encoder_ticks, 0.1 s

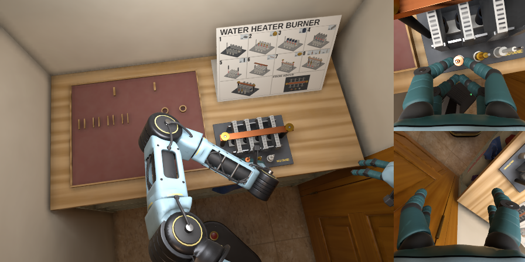R joints 77 18 -71 72 -107 100 141, 547 -78 241, 0 0 -100, 0 100 0, 112, tips 19 -66 131, 19 66 131, -19 66 131, -19 -66 131. L joints 54 55 -92 125 33 -89 -154, 379 228 75, 29 28 -91, 62 -78 -4, 13, tips 19 13 130, 19 -16 131, -19 -6 130, -19 6 130. Torso joints 822. Base. Camera 121 231 1077, 22 20 -95, 67 -74 0
2922,2247,1239,2863,833,3183,3648,112,19,-66,131,19,66,131,-19,66,131,-19,-66,131,2657,2669,997,3469,2421,1036,292,13,19,13,130,19,-16,131,-19,-6,130,-19,6,130,822,0,0,2048

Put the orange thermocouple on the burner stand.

2922,2247,1239,2863,833,3183,3648,112,19,-66,131,19,66,131,-19,66,131,-19,-66,131,2641,2658,984,3441,2398,1060,298,0,19,6,128,19,-4,126,-19,4,126,-19,-4,126,822,0,0,2048
